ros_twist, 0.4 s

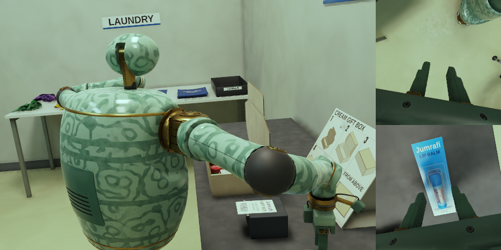R 232 -522 38, -2 0 -100, -84 -55 1, 45. L 348 353 198, 0 -1 -100, -100 0 0, 30. Base. Camera -579 -891 638, 67 69 -27, 70 -71 -8

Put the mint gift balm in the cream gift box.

right_twist: {linear: {x: 0.001, y: -0.001, z: -0.045}, angular: {x: 0.00, y: -0.02, z: -0.02}}
right_gripper: {position: 0.045}
left_twist: {linear: {x: 0.000, y: 0.000, z: 0.000}, angular: {x: 0.00, y: 0.00, z: 0.00}}
left_gripper: {position: 0.030}
cmd_vel: {linear: {x: 0.000, y: 0.000}, angular: {z: 0.000}}
